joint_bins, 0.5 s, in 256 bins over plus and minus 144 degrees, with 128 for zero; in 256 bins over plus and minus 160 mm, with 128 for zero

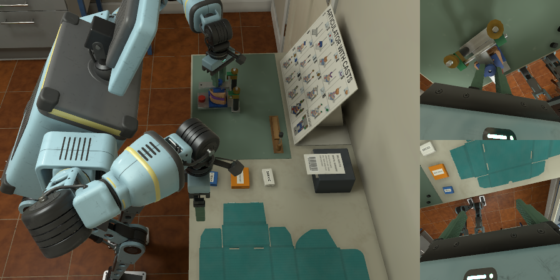R joints 26 128 28 119 132 -87 40, 375 -328 278, 0 0 -100, 0 -100 0, 110. L joints 137 55 -101 122 -82 87 -160, 440 241 107, 1 0 -100, -71 -70 0, 23. Torso joints 342. Base. Camera 397 -911 1206, 0 63 -78, 100 -2 -1

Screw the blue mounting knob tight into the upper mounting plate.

128 128 128 128 128 128 128 255 128 128 128 128 128 128 128 89 128 128 128 128
